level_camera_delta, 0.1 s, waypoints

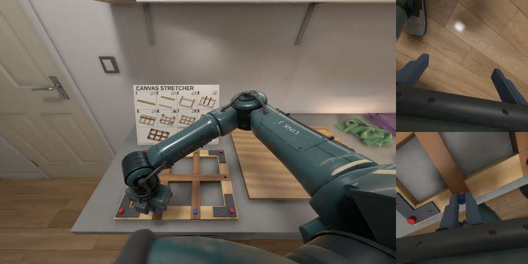R -132 464 186, 0 100 0, 97 0 -26, 13. L -344 940 -220, 0 100 1, -94 1 -35, 110. Base. Head -20 39. Camera 1342, 0 63 77, 100 0 0

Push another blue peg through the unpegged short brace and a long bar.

R500512500500500500487 L500500501499501500500 B500500500 E501500
